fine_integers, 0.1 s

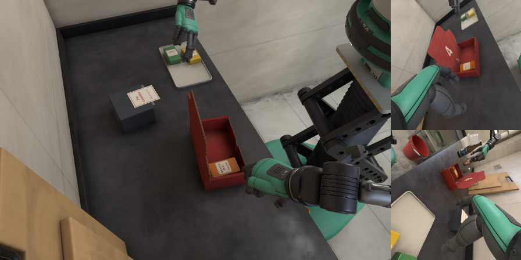R 559 -249 126, 43 20 -88, -21 97 12, 96, tips 15 -11 123, 24 104 125, 7 104 125, -10 40 66, -21 39 59. L 437 311 157, 0 0 -100, -53 85 -1, 55, tips 15 -12 125, 24 -82 125, 7 -82 125, -10 -40 66, -21 -39 59. Base. Camera 632 571 743, -9 -61 -79, -99 15 0
55867,-24940,12597,-2382,26579,2266,9600,1455,-1058,12339,2394,10405,12471,659,10384,12530,-974,3985,6606,-2145,3880,5939,43743,31102,15686,-8695,30153,-72,5484,1472,-1203,12458,2400,-8182,12521,661,-8190,12524,-982,-4042,6589,-2114,-3922,5923,0,0,0

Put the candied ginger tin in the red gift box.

56864,-30578,12267,-2616,26064,1342,9600,1461,-1032,12387,2407,10418,12466,654,10404,12528,-976,3989,6621,-2131,3932,5917,43741,31106,15683,-8694,30153,-64,5487,1478,-1258,12456,2398,-8202,12522,657,-8197,12520,-984,-4040,6597,-2168,-3953,5911,-5,5,4
